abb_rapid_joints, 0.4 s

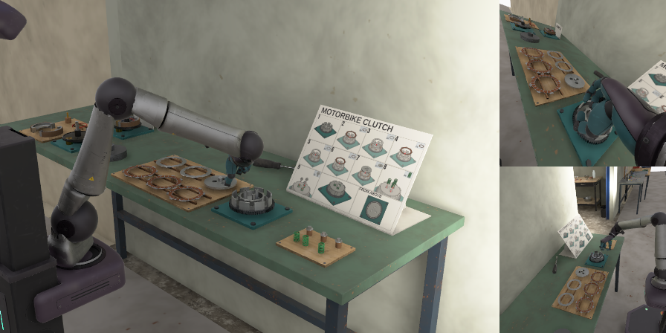R joints 54 23 22 93 49 73 -89, 492 -109 117, 1 38 -92, 74 62 27, 12, tips 17 28 106, 17 66 107, 6 43 74, -10 40 66, -21 39 59. Torso joints 540. Base. Camera -635 -1314 787, 66 66 -36, 70 -71 0
MoveAbsJ [53.8,23.1,21.6,93.3,49.1,73.5,-88.9], vmax, fine, tool0;
g_MoveTo 12.0;
Set_thumb [17.2,27.8,106.1];
Set_index [17.3,66.4,107.3];
Set_middle [6.0,43.1,74.1];
Set_ring [-9.9,39.8,66.1];
Set_little [-21.3,39.5,59.1];
Set_torso [540.0];
Set_base [0.0,0.0,0.0];

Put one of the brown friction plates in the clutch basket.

MoveAbsJ [47.0,24.8,24.9,86.8,37.0,79.0,-97.2], vmax, fine, tool0;
g_MoveTo 13.2;
Set_thumb [17.1,27.0,106.4];
Set_index [16.7,67.4,107.6];
Set_middle [6.0,43.2,74.5];
Set_ring [-10.0,39.8,66.7];
Set_little [-21.0,39.5,59.1];
Set_base [-0.1,0.0,0.0];
